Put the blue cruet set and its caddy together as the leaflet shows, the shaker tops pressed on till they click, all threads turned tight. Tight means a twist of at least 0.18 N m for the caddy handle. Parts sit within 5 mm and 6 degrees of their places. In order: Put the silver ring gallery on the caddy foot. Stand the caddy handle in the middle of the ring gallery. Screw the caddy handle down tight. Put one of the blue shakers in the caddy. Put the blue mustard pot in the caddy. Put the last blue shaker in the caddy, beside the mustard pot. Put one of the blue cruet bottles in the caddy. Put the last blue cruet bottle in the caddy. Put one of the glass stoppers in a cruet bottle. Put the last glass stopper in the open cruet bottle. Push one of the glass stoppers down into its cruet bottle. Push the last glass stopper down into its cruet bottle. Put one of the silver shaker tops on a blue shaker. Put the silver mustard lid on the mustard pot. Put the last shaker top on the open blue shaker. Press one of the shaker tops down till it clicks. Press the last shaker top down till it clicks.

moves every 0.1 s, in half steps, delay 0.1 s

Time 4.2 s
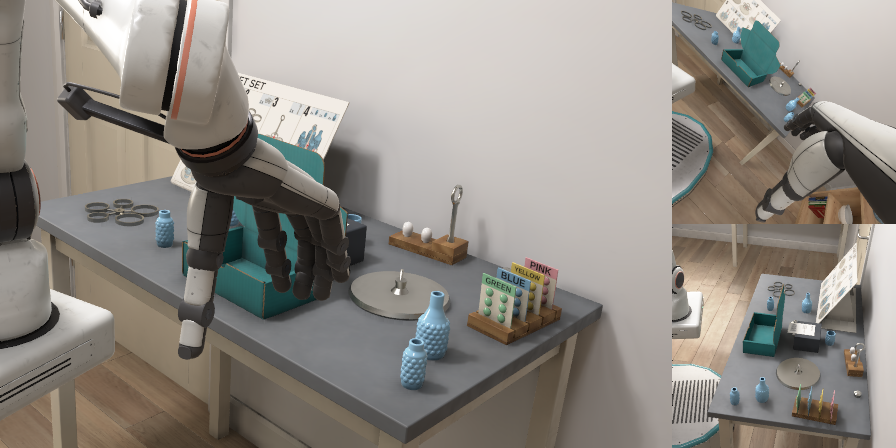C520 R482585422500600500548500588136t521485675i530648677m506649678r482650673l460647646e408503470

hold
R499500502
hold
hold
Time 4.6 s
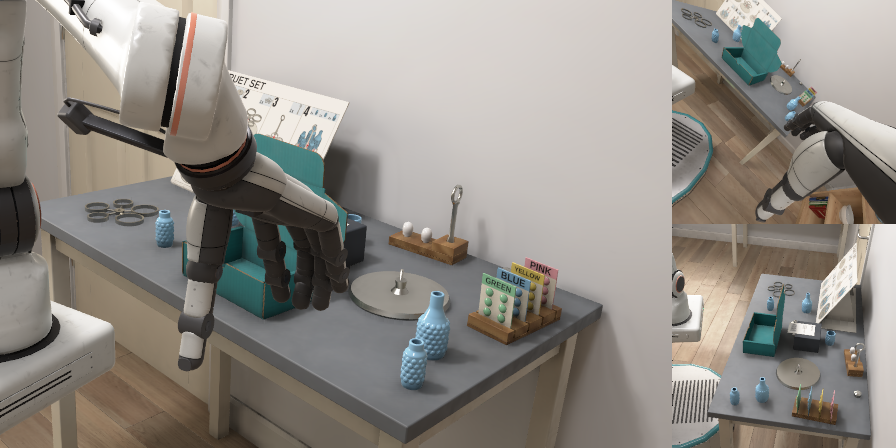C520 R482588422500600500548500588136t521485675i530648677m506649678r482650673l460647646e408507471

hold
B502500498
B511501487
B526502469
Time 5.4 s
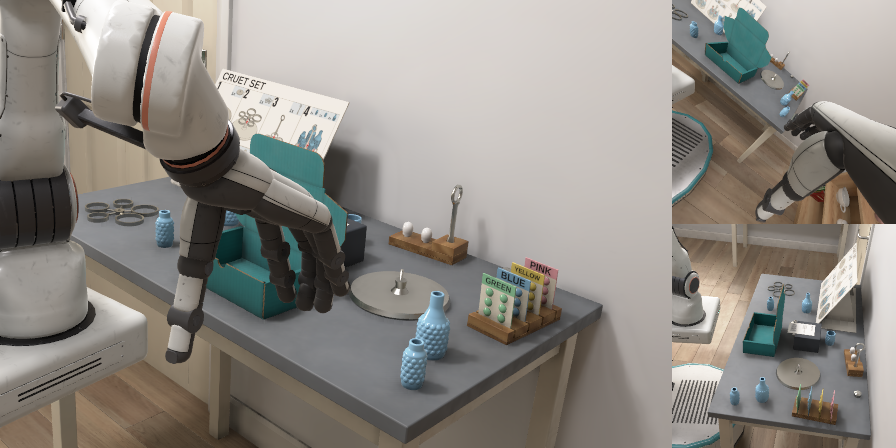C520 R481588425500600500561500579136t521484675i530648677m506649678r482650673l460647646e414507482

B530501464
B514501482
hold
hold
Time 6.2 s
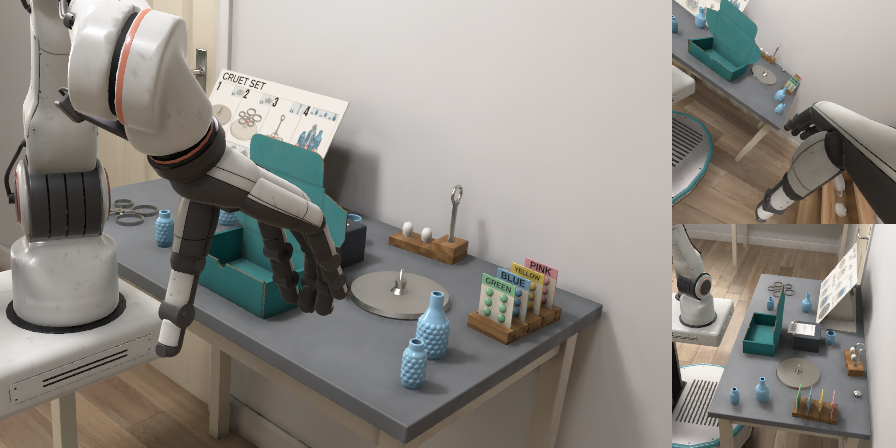C520 R480588425500600500568500574136t521484675i530648677m506649678r482650673l460647646e419507490

Ri496500500m500466495r500478502l501493503
Ri494500500m501428470r501439488l503462509
Ri493500499m502429443r503414448l509419487
Rm503457441r503437426l509419447
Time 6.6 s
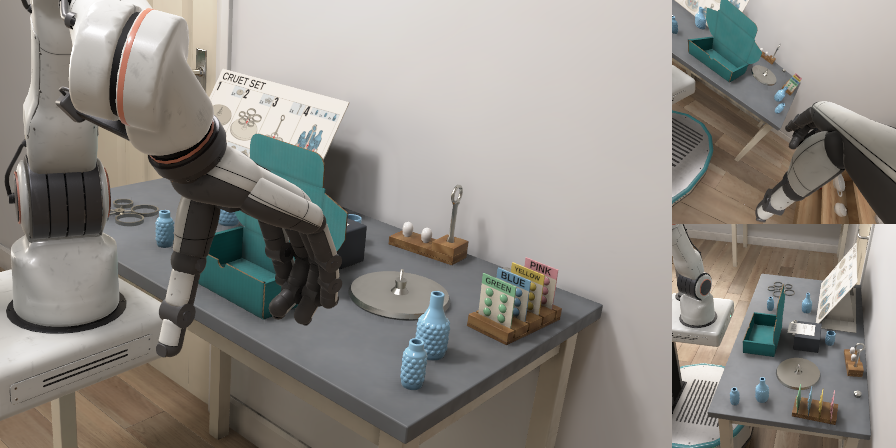C520 R480588425500600500568500574113t521484675i525648677m506589659r483601667l462619654e420507490

Rm502485466r502475440l505455435
Rm501496488r501498473l501492456
Rm500498492
Rt500501500i499500500r500500498l501502495
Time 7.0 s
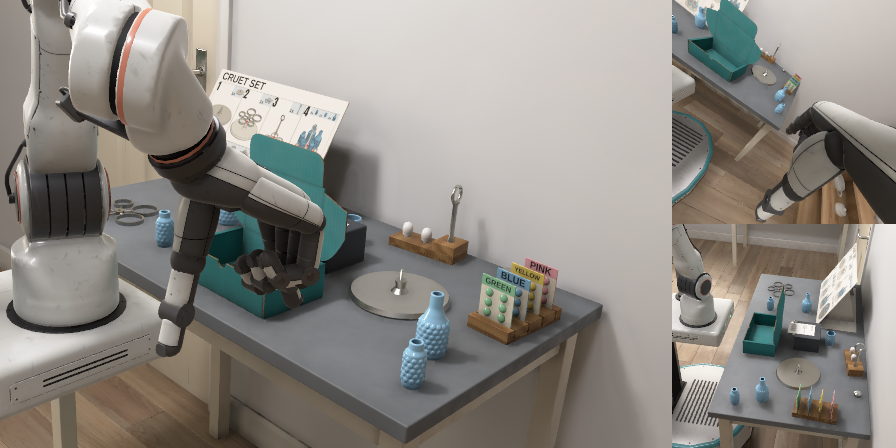C520 R480588425500600500568500574097t521484675i522643678m509562611r486557595l469554588e420507490

R505496509500502500500t500507501i500494500r500500499
R512494518500504500500t500512501i500490500
R527494536500506500500t500515501i501489500
R541498555500510500500t500513500i500490499
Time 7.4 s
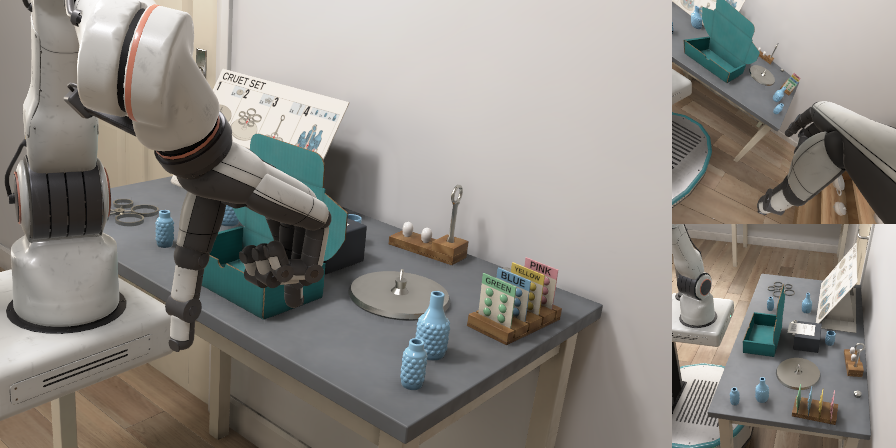C520 R482588427500600500569500572082t522494676i521634678m508562605r486557594l470556585e419507491

R558500576500516500500t500513500i500489500
R569502593498520499500t500513500i500488500
R575502605498522499500t500512500i500487499
R577504610501522498500t500511500i500488494
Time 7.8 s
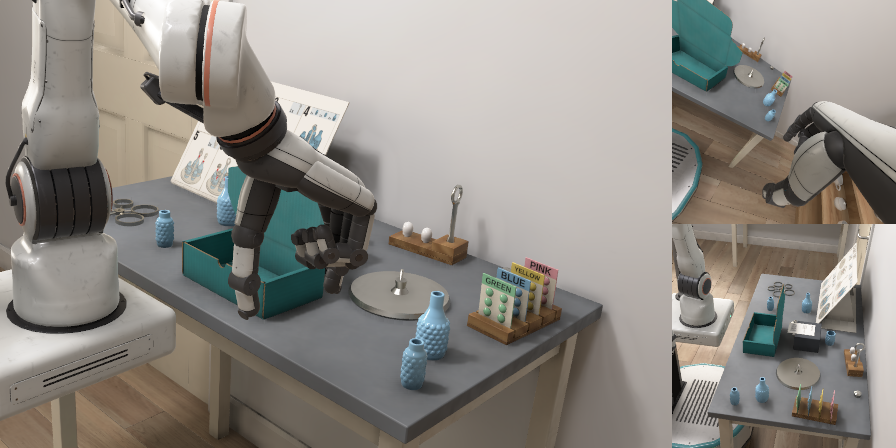C520 R495588444498600500578502563058t522512677i522619678m508562605r486557594l470556585e417504501

R578504614501522498500t500509496i500488485
R575506615501524498500t500509489i502488480
R573504615500524496500t501510483i502490486
R571504616500522496500t500505488i501496494
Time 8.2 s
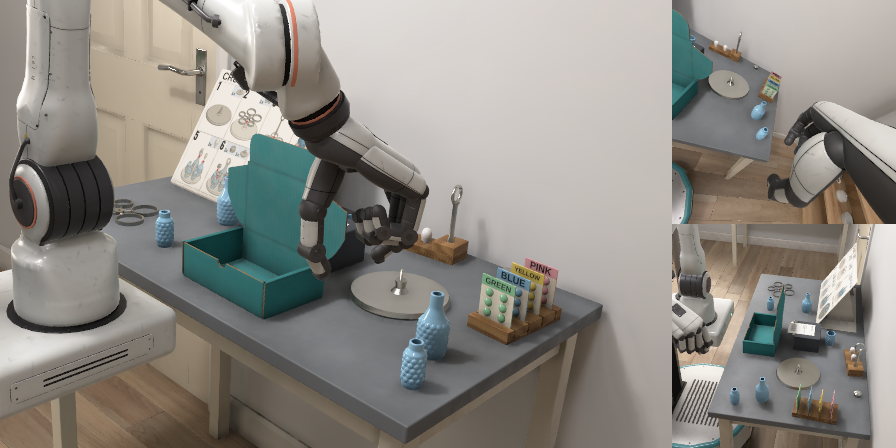C520 R512590468496600500587503548034t522525669i523601659m508562605r486557594l470556585e412503512

R567504619501522498500t500504490i500497499
R565506620503522499500t501505494i501496500
R560506622503522499500
R551506621503520499500t501503498i500498500
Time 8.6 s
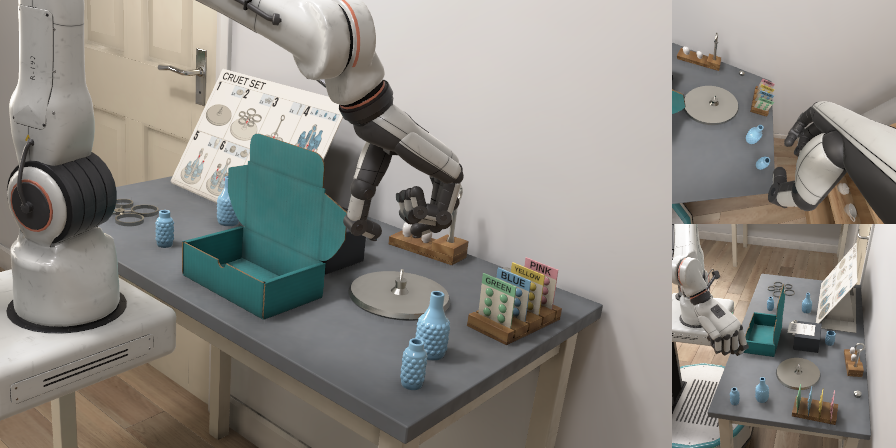C520 R527591494495600501594505533025t523533656i524596657m508562605r486557594l470556585e408503516

R543504622503520499500t501502500
R536504623502520501500t500502500
R527504624504518501500i500499500
R518502625504518501500t500505498i501495498m500500498r500500498l500500498
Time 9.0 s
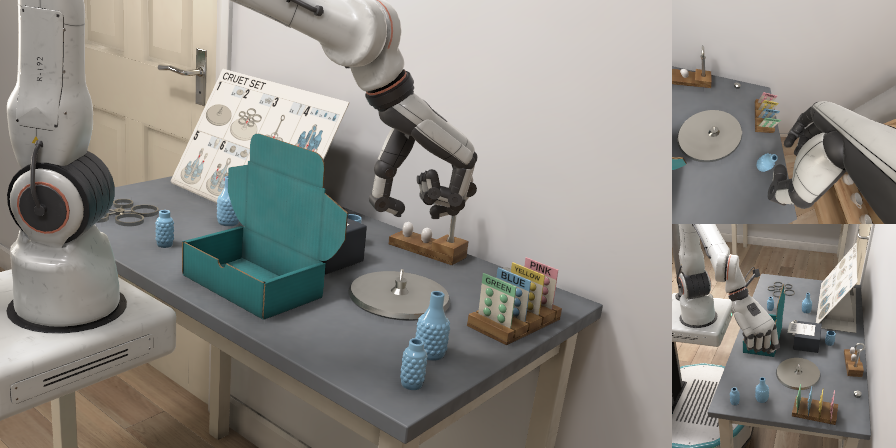C520 R535593520492600502598507518022t524535655i524595657m508562605r486557594l470556585e408503516

R505502624506518502500t500501500i500499500m500500501r500500499l500500499
R497502630506520502500t501502500i500501500m500500501
R485502627506520502500t500500501r500500501l501500501
R474500627505520504500
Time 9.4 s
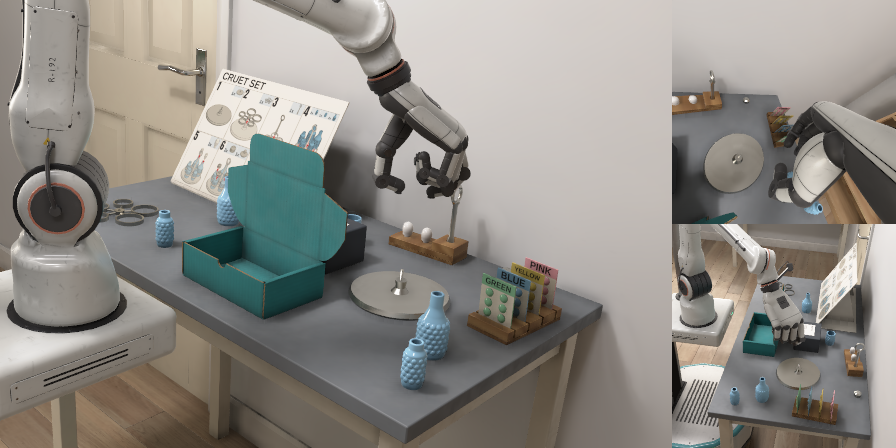C520 R536593548490599506599509504018t524538655i524594656m509562605r486557593l469556584e411503517

R465500628503522503500
R460500624504526501500
R452502623503530499500
R445502620501532498500
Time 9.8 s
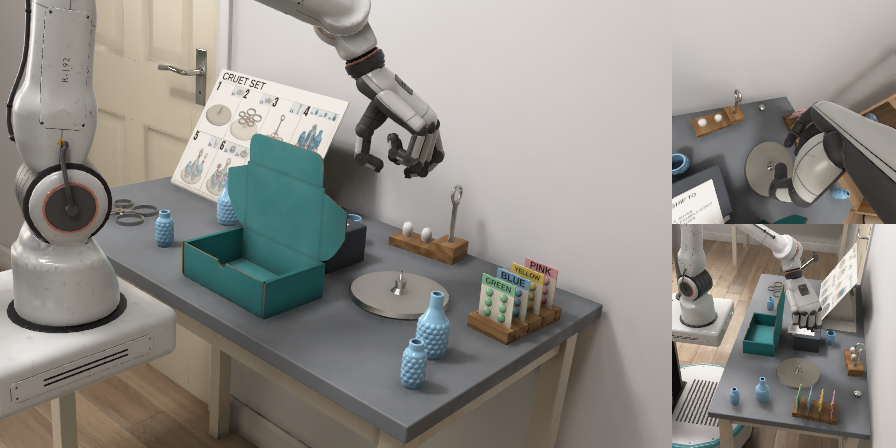C520 R528594576490599509598511486019t524538655i524595656m509562605r486557594l470556585e413503519

R439504618500534500500
R433506618500538500500
R425508608498540499500
R414512604496542500500
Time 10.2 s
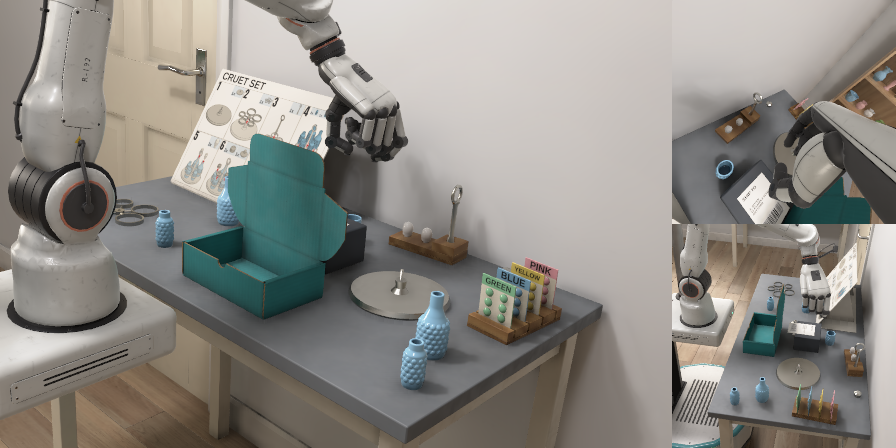C520 R515595601496599510591508460019t524538655i524595656m509562605r486557594l470556585e418504527

R405518594496544500500
R397522587495544502500
R389524575494544504500
R384528566496546505500
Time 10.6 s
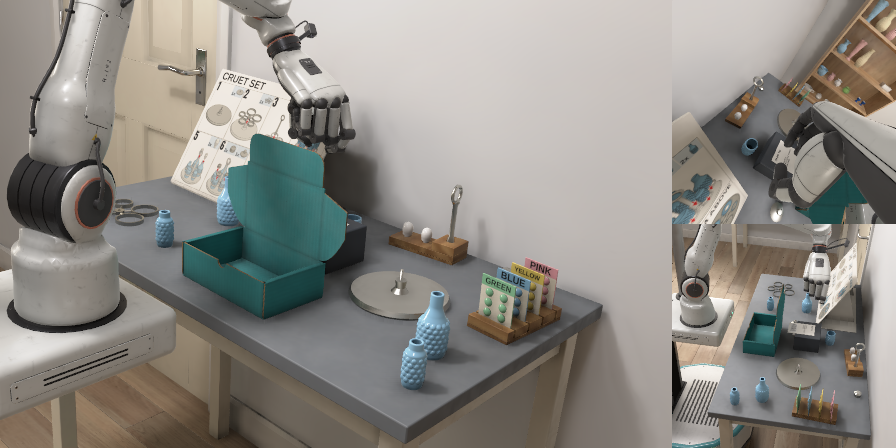C520 R497597619500600507576504435019t524538655i524595656m509562605r486557594l470556585e422508544

R382532555496544505500
R381532546498542506500
R378534538498542506500
R375536533498540506500
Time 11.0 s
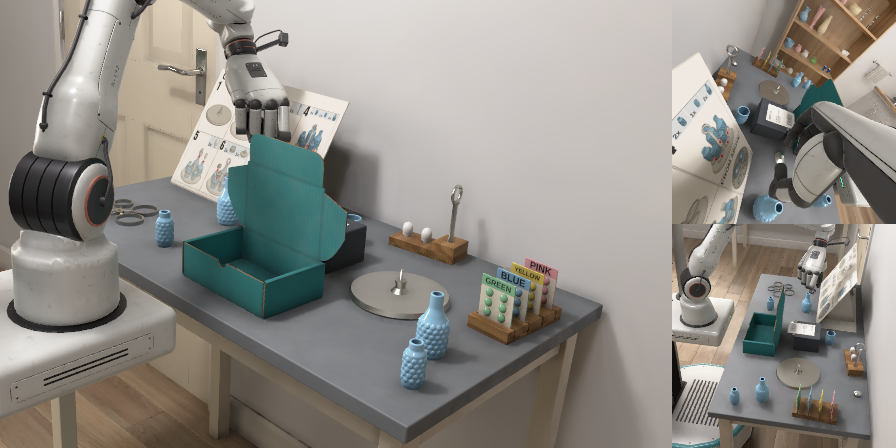C520 R468604633503600503546501411019t524538655i524595656m509562605r486557594l470556585e420515560

R375538528500538506500
R372538525500540506500
R374536521500540506500
R375538518502538507500
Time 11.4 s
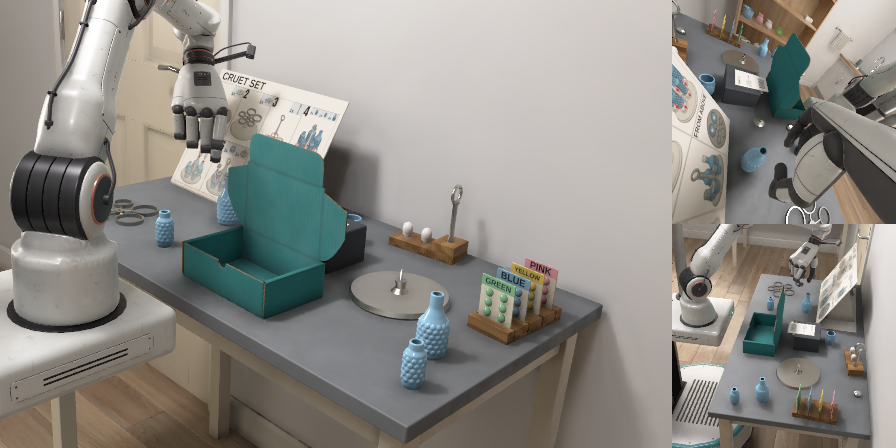C520 R441613640503600500518499402019t524538655i524595656m509562605r486557594l470556585e415522571

R376538516502536507500
R376536514502536507500
R379536513502534507500
R393532510502530507500
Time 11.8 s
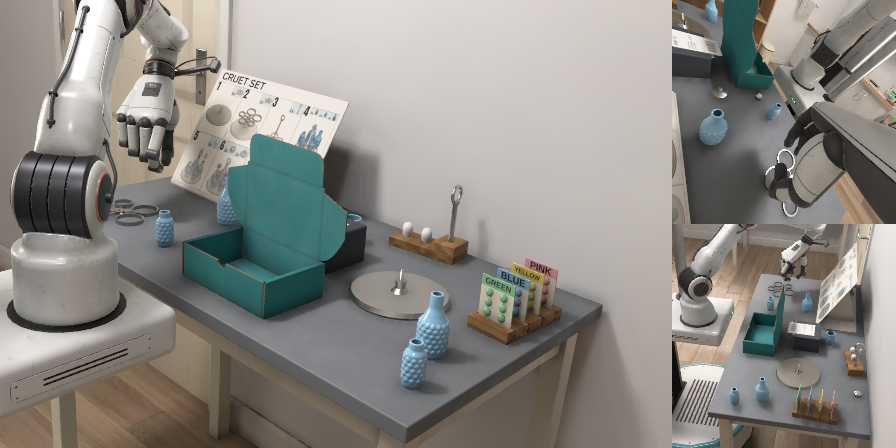C520 R413621644503600499490499400019t524538655i524595656m509562605r486557594l470556585e409528578

R414526507502526507500
R437520503503520508500
R461520502504512506500
R485522500
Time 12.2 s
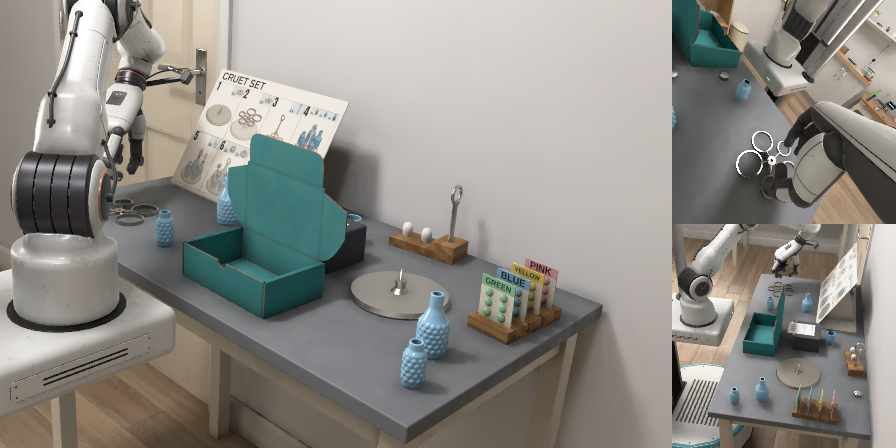C520 R396627645502600499474500404019t524538655i524595656m509562605r486557594l470556585e404531581

R498516499
hold
hold
hold
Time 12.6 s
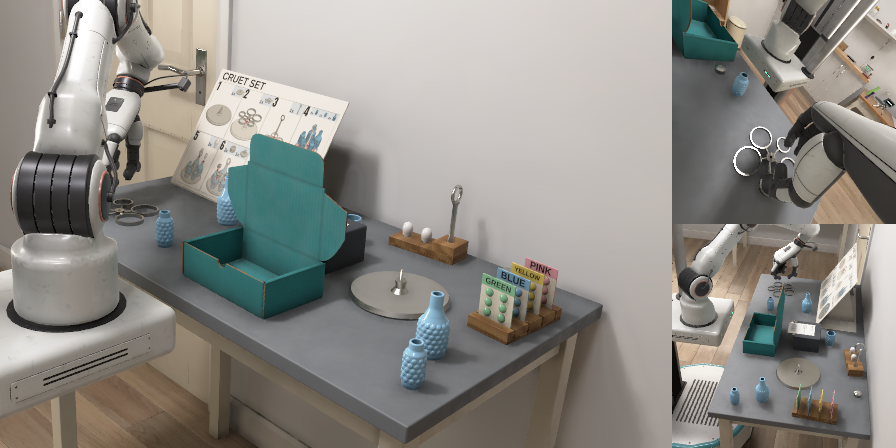C520 R395630646501600500473500404019t524538655i524595656m509562605r486557594l470556585e403532582

hold
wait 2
R501496496
hold
hold
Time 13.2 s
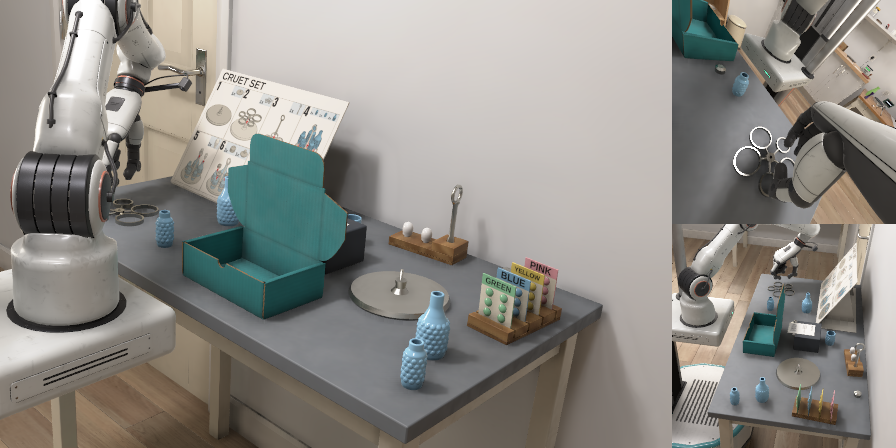C520 R395630646500600500473500404019t524538655i524595656m509562605r486557594l470556585e404531581

hold
R498512493
R497528486
R497546481
R495556479
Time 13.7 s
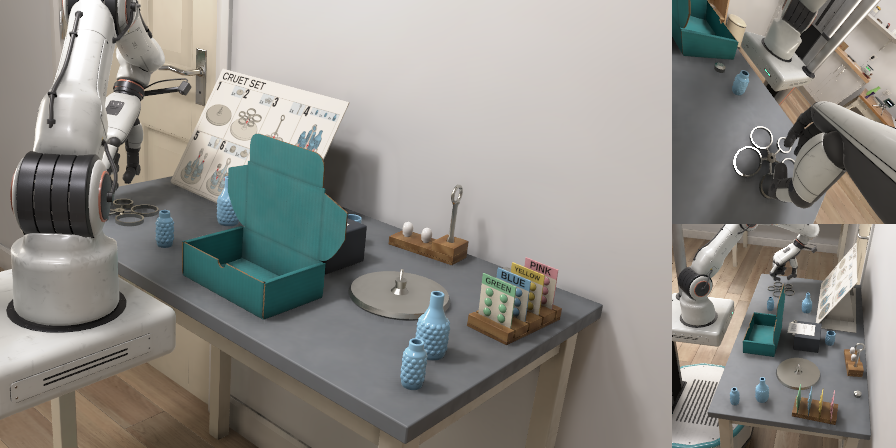C520 R394633644500600500473500404019t524538655i524595656m509562605r486557594l470556585e404531581

R497554481
R499544487
R500532494
R500522496
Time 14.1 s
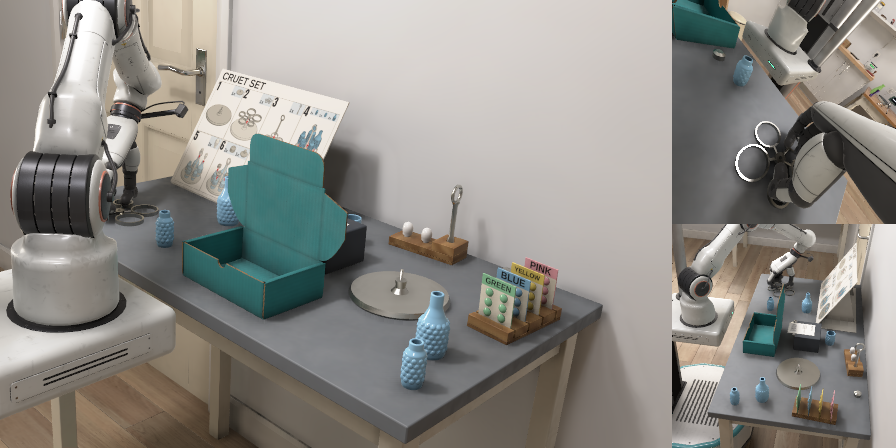C520 R394644641500600500473500404019t524538655i524595656m509562605r486557594l470556585e403533583

R501526498
R501530498i499501502
R501530498500500500500t500503501i499499502m500500499r500500499l500500499
Rt501508499i501494500m500500496r500500496l500500497
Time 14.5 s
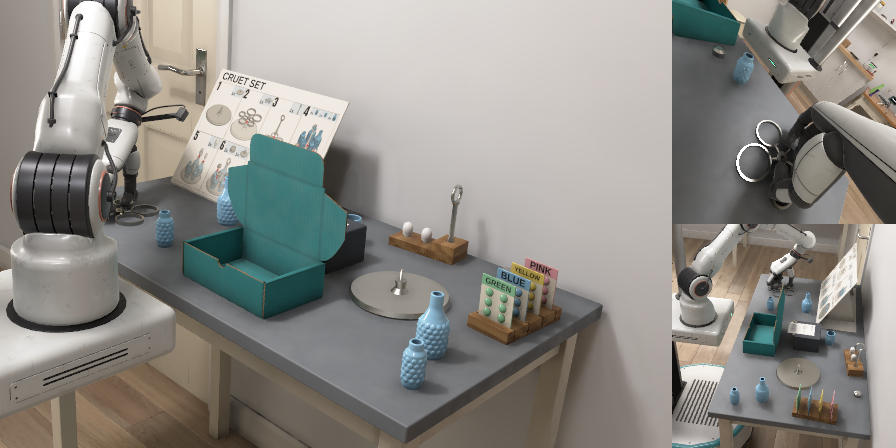C520 R394645641500600500472500404019t524538653i525595654m509562605r486557594l470556585e403533583

Rt502515497i502488498m500500495l501500496
R501528498t502516496i502486497m500500495r500500496l501501496
R498520493t501510500i500492499m500500495r500500496l501501496
R499502491t501506501i500498501m500500496r500500496
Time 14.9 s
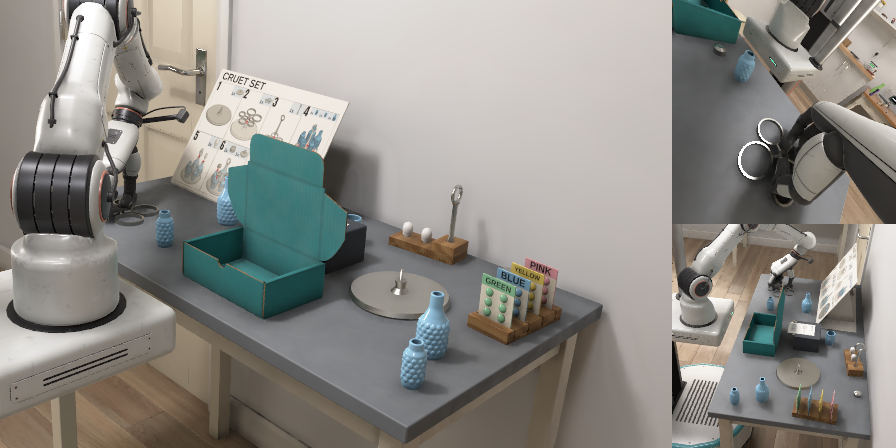C520 R394646642500600501472501404006t525546650i526585651m509562600r486557590l470556581e403534584

R499486491t500502502i499501502m500500496r500501496l500501497
R507486494t500499502i499503502m500500496r500501496l500501497
R513490501t500501501i500500501m501500496r500501496l500501497
R510502502t500494502i499504502m500500509r500499504l500499503
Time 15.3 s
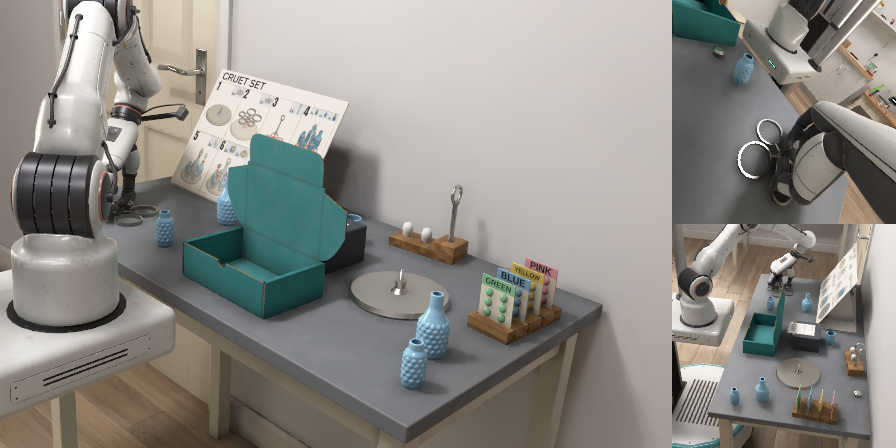C520 R394644641500600500472500404004t525548652i525587654m509562594r486557584l470558576e403533583

R504508500t500490502i499508502m500499511
R501508498t499491501m500500509
Ri499507502m500500503r500500503l500500502
Ri499502500m500501502r500500503l500500502
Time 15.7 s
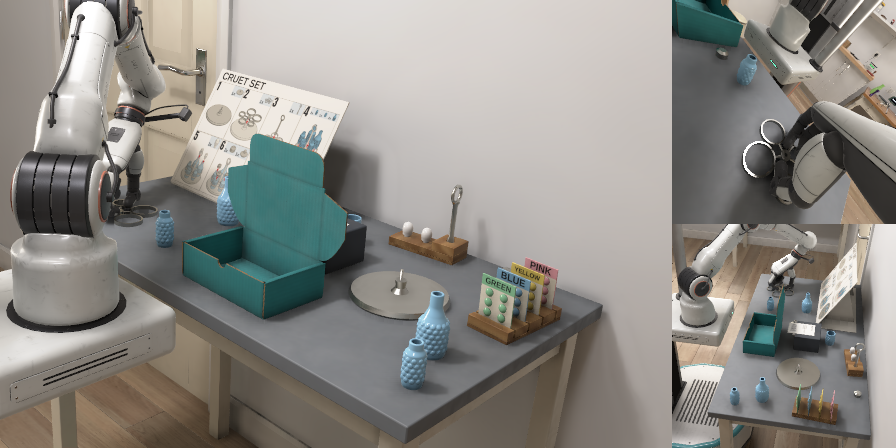C520 R395645642500600500472500404015t525540654i524594656m509561603r486556588l469557579e404533583

R501498498i499500500r500500503l500500502
Rt500497502i500499500r500500503l500500502
Rl501500502
Rr499501502l501500502
Rl501499502
hold
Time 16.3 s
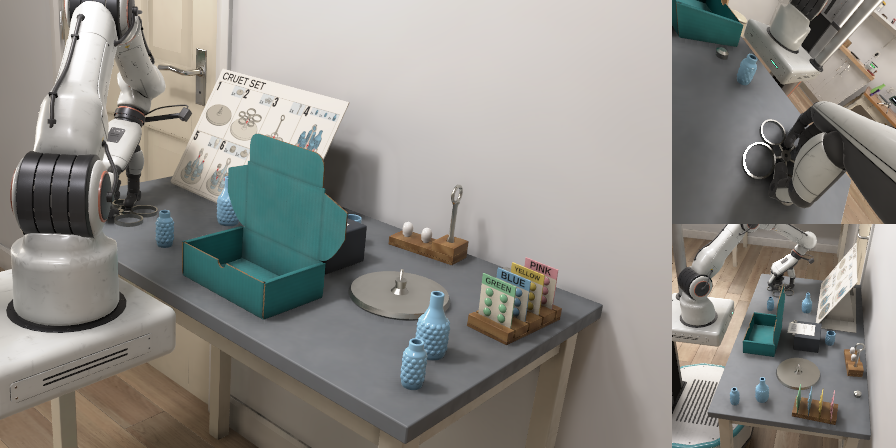C520 R395645642500600500472500404019t524538655i524595657m509562605r486557593l470556583e404533583

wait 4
R501504498
R501508498
hold
R500508496
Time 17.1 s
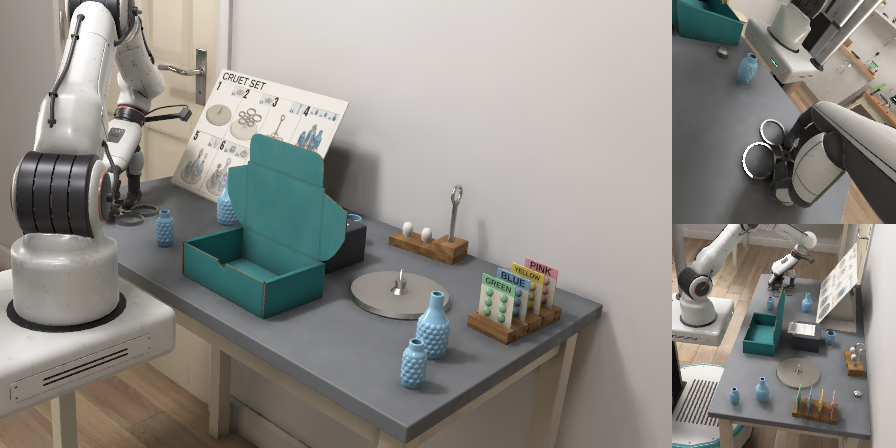C520 R396645642500600501472501404019t524538654i524595657m509562605r486557594l470556584e404533583

Rt500499502
hold
Rt500500502i500499500
Rt501504501i501495500
hold
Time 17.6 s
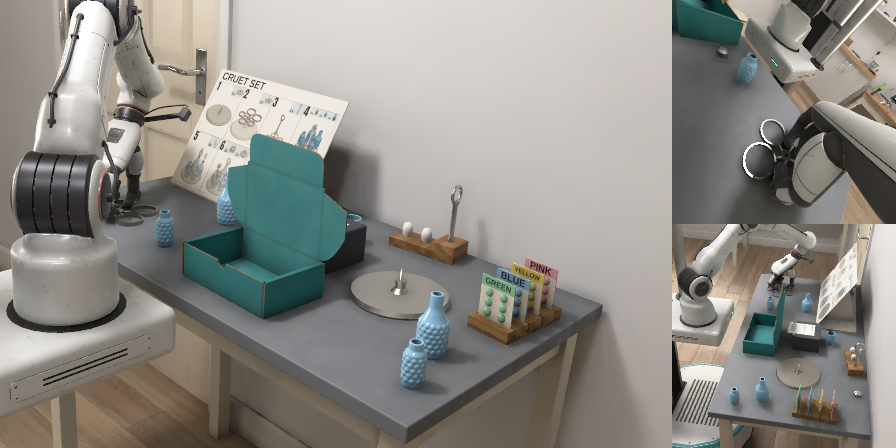C520 R395645642500600501472501404018t524539654i524595657m509562605r486557594l470556584e404533583

Ri500495500
Ri500495500
Rt500502501i500495500
Rt500503501i500500499
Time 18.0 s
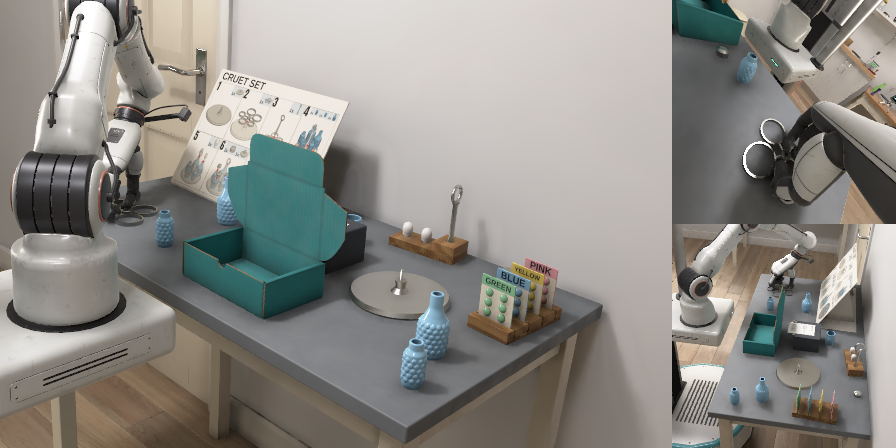C520 R395645642500600501472501404012t524542654i525589657m509562605r486557594l470556584e404533583

Rt500503500
Rt500504500
hold
Rt500503501
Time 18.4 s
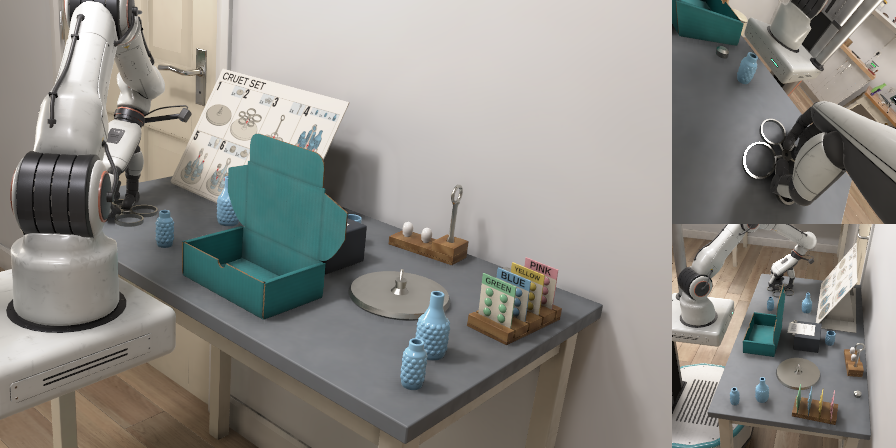C520 R395646642500600501472501404008t524546654i525589656m509562605r486557594l470556584e404533583

Rt500503501i500501501
hold
Rt501503500
hold
Rt500502500
Rt500502500
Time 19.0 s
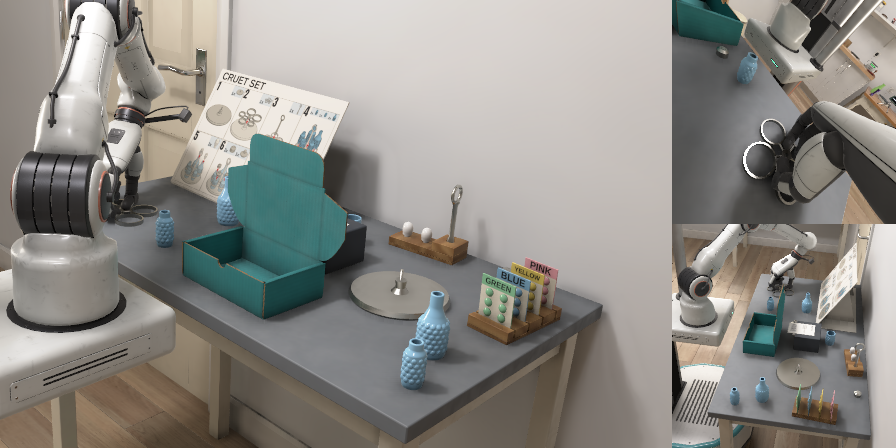C520 R395646642500600500472500404004t524550654i525589656m509562605r486557594l470556584e404533583

hold
Rt500502500
Rt500498500i500499500
Rt501502498i501495498m500500498r500500498l500500498
Rt501507496i501491496m500499495r500500496l501500496
Rt502510495i502490495r500500496
Rm500500495r500500496l501501496
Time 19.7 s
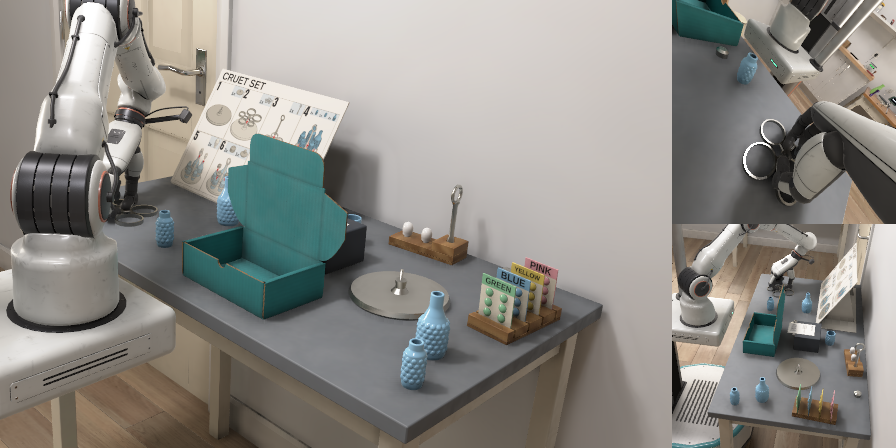C520 R395646641500600500472500404003t524550654i525588656m509561602r486557591l470556582e404534584

Ri502490496m500500495r500500496l501501496
R501494498i501490496r500501496
R501484498m500500496r500501496l500501497
R501474498t501511495m500500496r500501496l500501497
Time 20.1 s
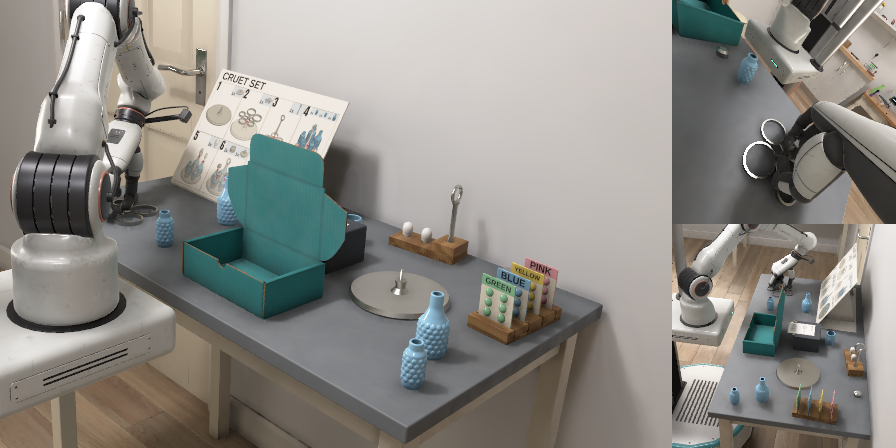C520 R395646642500600500473500404002t524550654i526587656m509561596r486557587l470557578e404533583

R501468498
R509466495500496500500m500501496r500501497l500501497
R520460493500490500500
R539448487500480500500m500502498r499502498l500501498
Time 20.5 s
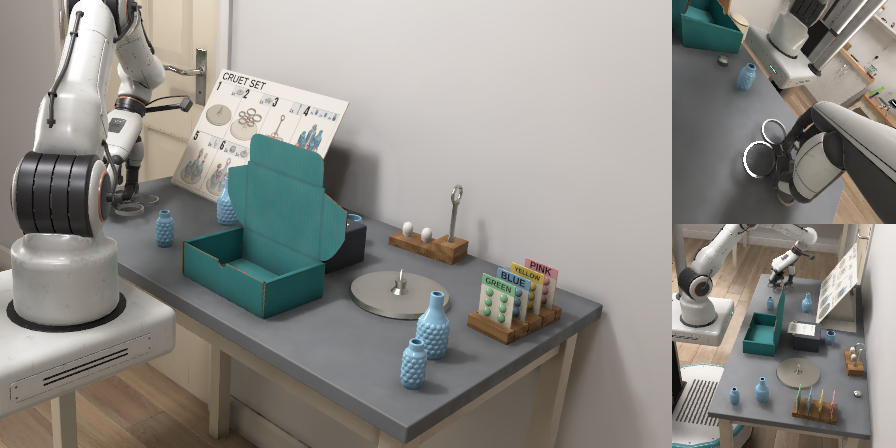C520 R397639641500600500475500403003t524551654i525587656m509562591r486558582l469558574e404531581

R557434481500470500500
R576420476501462498500
R587414474499456497500m500501499r500502498
R596410473497454497500
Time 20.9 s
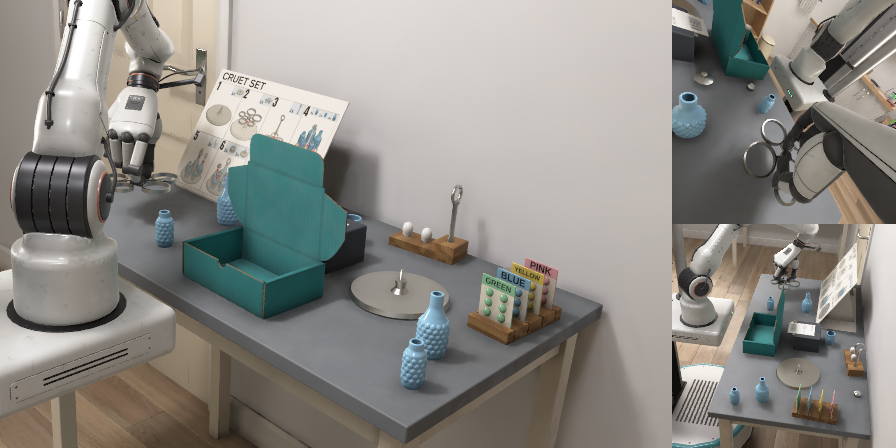C520 R410624637499600502499502400003t524551654i525587656m509563590r486560580l469559572e406524574

R599414472497456497500
R605422472498458495500
R613428473500458496500
R622446473497464497500
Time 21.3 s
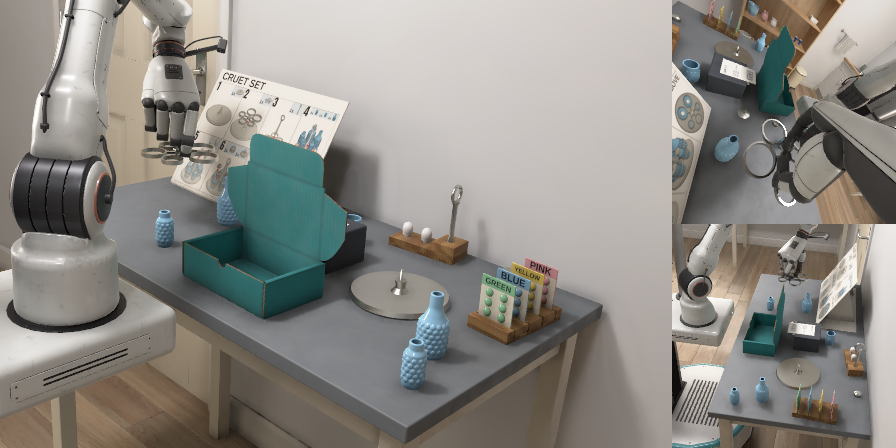C520 R433606632499600501532502405004t524551654i525587656m509564589r486561579l469559572e410516563

R629464471497470497500
R630486469498476495500
R630500465500482496500
R626510457500484496500
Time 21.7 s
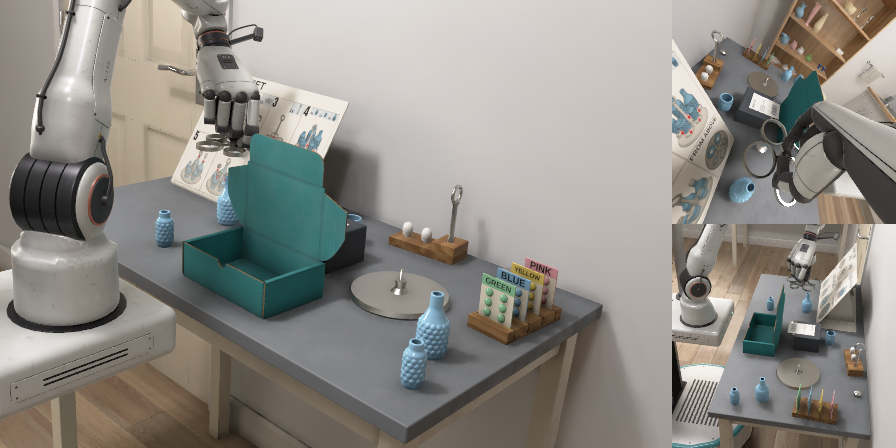C520 R460600626498600500551501414004t524551654i525587656m509564589r486561579l469559572e415512554

R628512447500484496500
R624512437500482496500
R620510429501482496500
R614512422501482496500
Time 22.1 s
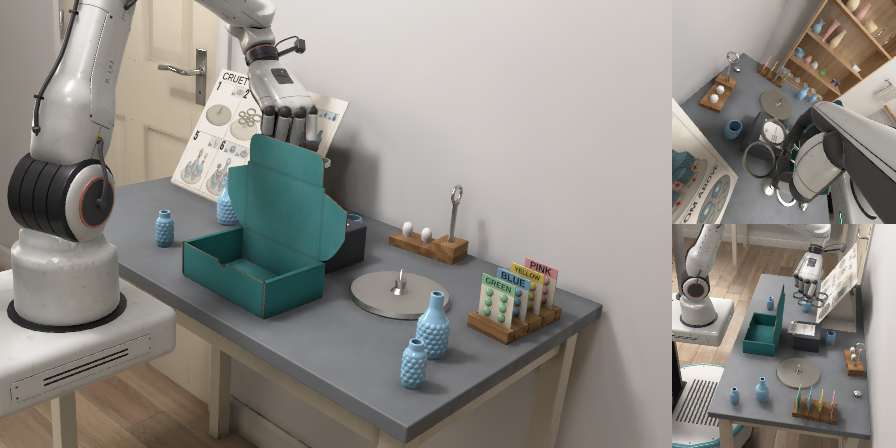C520 R487604614498600500562501422004t524551654i525587656m509564589r486561579l469559572e421510548

R609514418500482496500
R604522414500484496500
R600528410500486496500
R594538408500488496500
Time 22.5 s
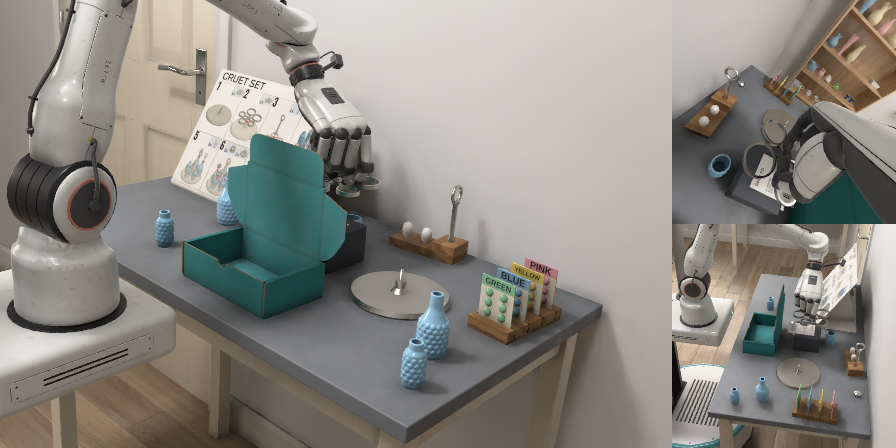C520 R510608597498600500572501430004t524551654i525587656m509564589r486561579l469559572e424508540

R590544408500492496500
R582550412500494496500
R575554413500496496500
R561548425500498496500
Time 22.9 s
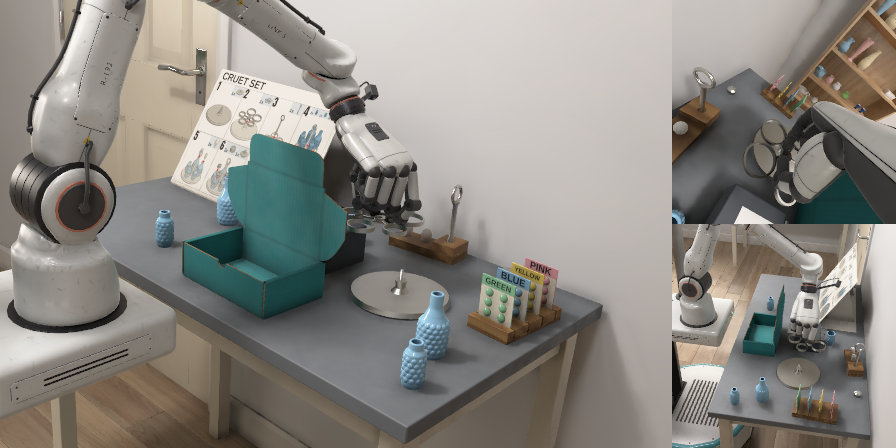C520 R529619578498600500576502435004t524551654i525587656m509564589r486561579l469559572e429508536

R549542440
R532530461
R516524476
R506512490499500497500
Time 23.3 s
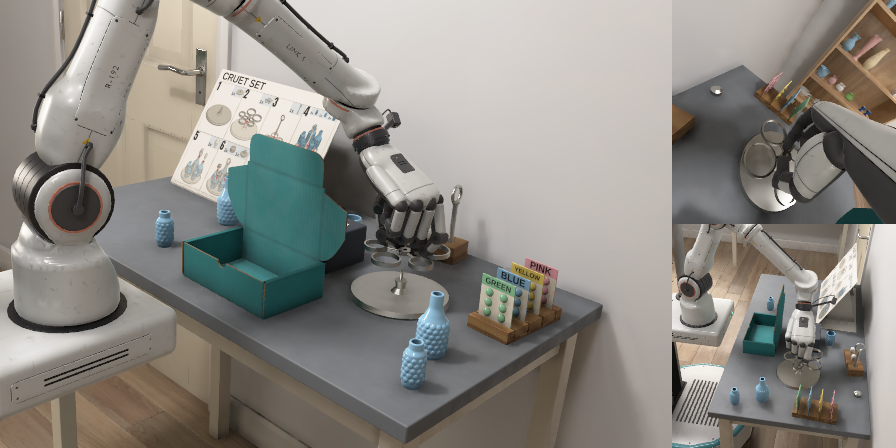C520 R538628566499600501576501436004t524551654i525587656m509564589r486561579l469559572e436509535

hold
hold
R498498499
hold
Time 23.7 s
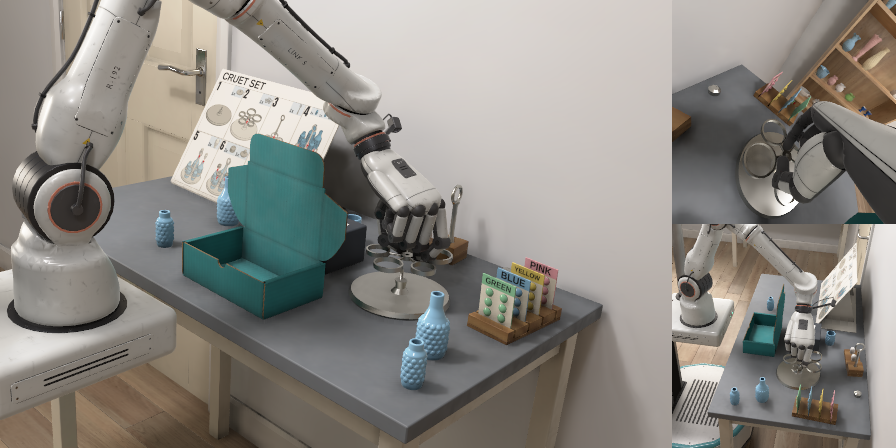C520 R539629566500600500576501436004t524551654i525587656m509564589r486561579l469559572e437510535

hold
R498498499
hold
R498498499
hold
R498498499
hold
R497500497498500499500
R494502493497498501500
R491504490497498503500
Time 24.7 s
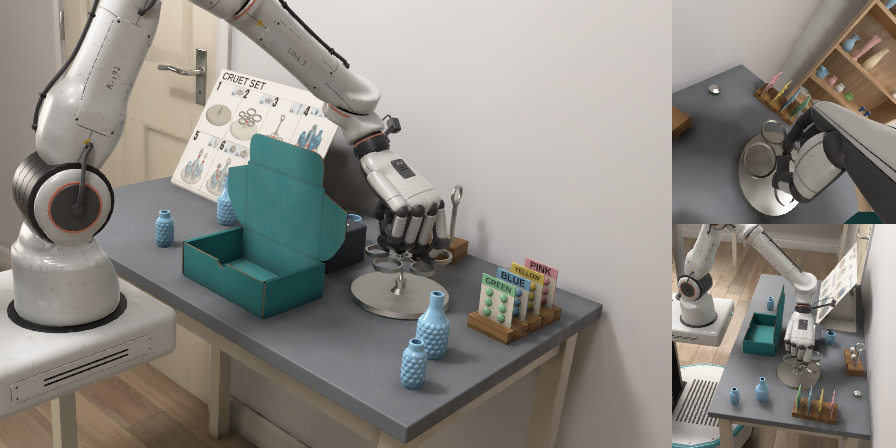C520 R538629566500600500576500436004t524551654i525587656m509564589r486561579l469559572e437510535

R490504487495500502500
R491504490
R495504491497498501500
R498504493
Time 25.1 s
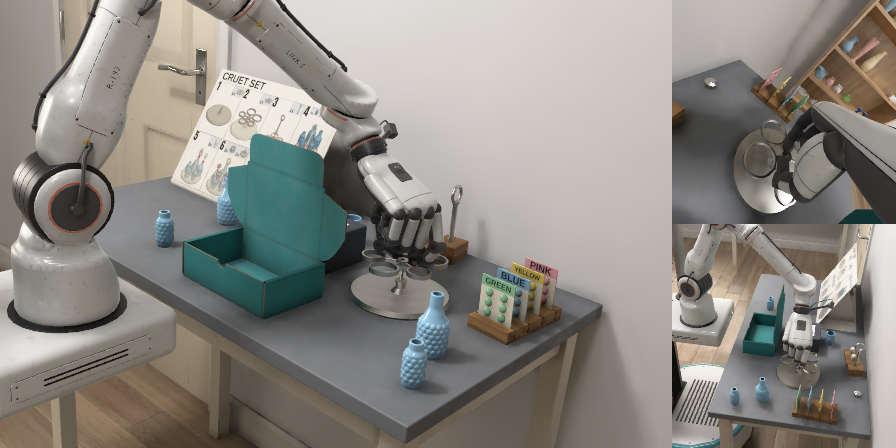C520 R537631563498600497577499436004t524551654i525587656m509564589r486561579l469559572e436510535

R500506494500500500500
R500506496
hold
R499502497
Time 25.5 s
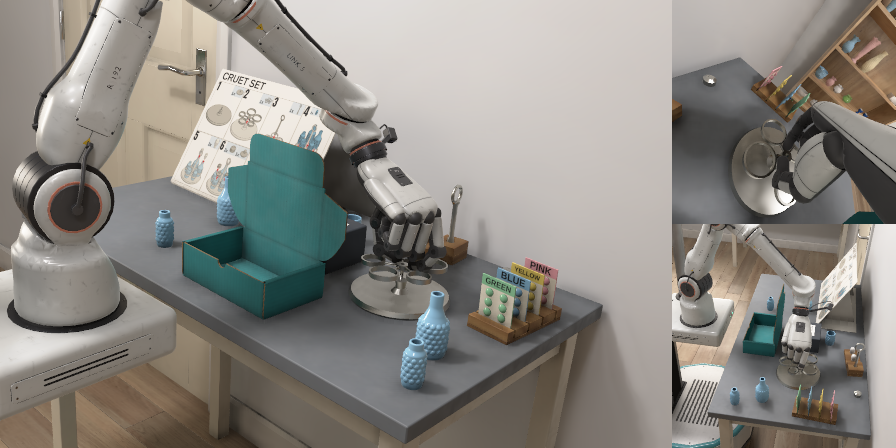C520 R537632562498600496577499437004t524551654i525587656m509564589r486561579l469559572e437510535

R498506499
R498506499
R498504499
hold
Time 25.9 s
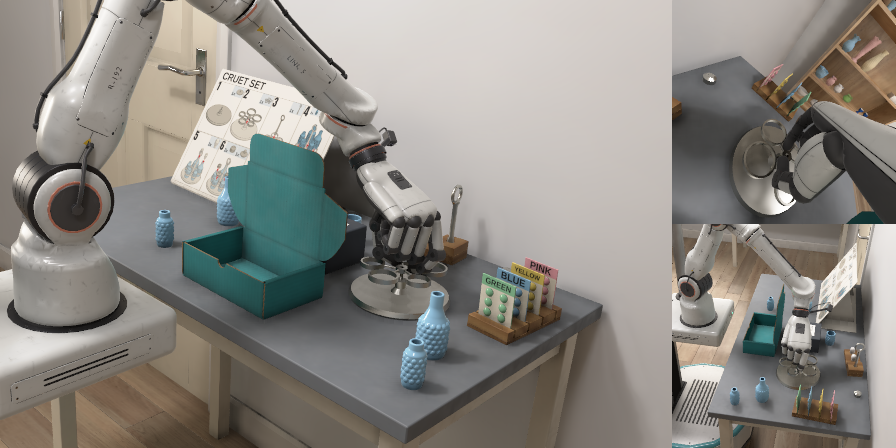C520 R537634562498600496577499437004t524551654i525587656m509564589r486561579l469559572e438510536

hold
R498504499
R498512499500498500500
R498514499
